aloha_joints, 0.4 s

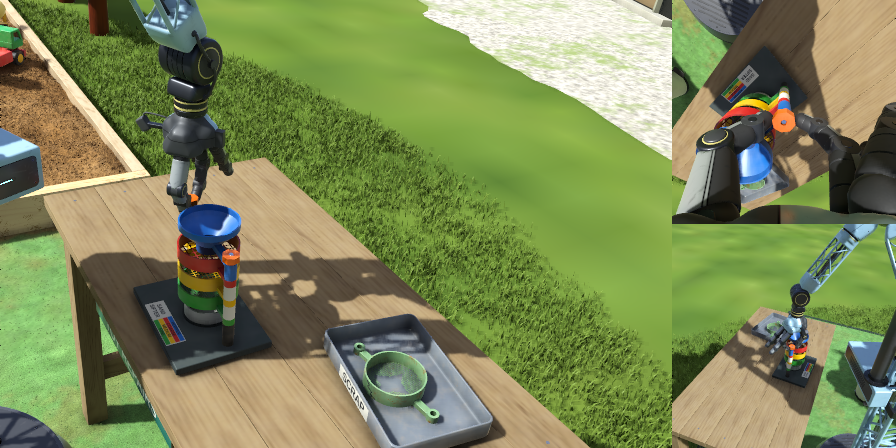R joints -34 30 33 126 -32 32 -19, 306 451 986, 0 0 -100, -33 94 0, 27, tips 0 -27 176, 30 125 157, 0 24 178, -30 121 161. Torso joints 584. Base. Camera 1096 -392 1652, -41 75 -52, 83 54 12
[-0.591, 0.531, 0.568, 2.198, -0.553, 0.552, -0.331, 0.18, 0.000, -0.027, 0.176, 0.030, 0.125, 0.157, 0.000, 0.024, 0.178, -0.030, 0.121, 0.161, 0.584, 0.000, 0.000, 0.000]

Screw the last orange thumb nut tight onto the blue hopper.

[-0.774, 0.487, 0.348, 2.198, -0.337, 0.508, 0.332, 0.06, 0.000, -0.009, 0.169, 0.030, 0.114, 0.167, 0.000, -0.003, 0.167, -0.030, 0.113, 0.166, 0.584, 0.000, 0.000, 0.000]
